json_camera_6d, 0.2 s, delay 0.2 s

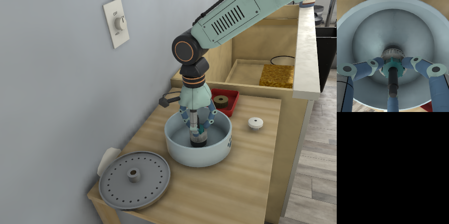R 86 44 728, 12 81 57, 22 -58 78, 36, tips 0 -25 147, 22 13 147, -23 14 146. Base. Camera 1373, -13 -81 -57
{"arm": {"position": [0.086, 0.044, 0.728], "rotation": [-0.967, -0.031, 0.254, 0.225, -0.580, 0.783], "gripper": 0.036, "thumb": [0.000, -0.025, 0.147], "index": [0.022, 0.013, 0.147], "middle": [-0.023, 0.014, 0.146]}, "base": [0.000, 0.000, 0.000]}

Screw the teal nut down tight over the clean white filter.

{"arm": {"position": [0.087, 0.044, 0.728], "rotation": [-0.954, -0.061, 0.295, 0.275, -0.577, 0.769], "gripper": 0.036, "thumb": [0.000, 0.019, 0.113], "index": [-0.027, -0.016, 0.093], "middle": [0.025, -0.015, 0.096]}, "base": [0.000, 0.000, 0.000]}
